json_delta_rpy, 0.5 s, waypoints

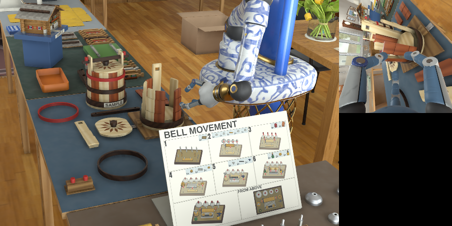R 379 131 159, 19 -88 -43, 9 45 -89, 50, tips 0 -29 147, 26 15 147, -35 20 147. Base. Camera 1337 1449 899, -50 -75 -44, -84 53 4

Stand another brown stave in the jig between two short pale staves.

{"arm": {"position": {"x": 3.1, "y": -29.9, "z": 36.6}, "rotation": {"roll": 44.7, "pitch": -15.8, "yaw": -43.0}, "grip": 0.19, "thumb": {"thumb_x": 0.0, "thumb_y": 7.5, "thumb_z": -1.5}, "index": {"index_x": -8.7, "index_y": -5.5, "index_z": -2.1}, "middle": {"middle_x": 12.7, "middle_y": -7.3, "middle_z": -1.1}}, "base": {"forward": 0.2, "left": -0.1, "turn_left": 0.0}}
